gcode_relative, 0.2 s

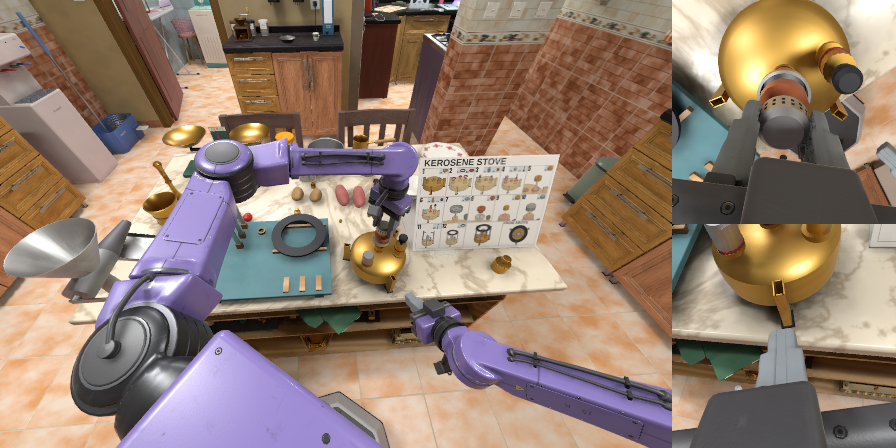R 441 11 104, 53 63 -57, 77 -64 0, 0. L 559 150 193, 0 0 -100, -26 -97 0, 39. Base. Head 31 49. Camera 117 40 702, 56 34 -75, 51 -86 0

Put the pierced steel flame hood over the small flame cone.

T2 G91 G1 X0.4 Y0.3 Z-5.1 A0.0 B0.0 C0.0 S33.9
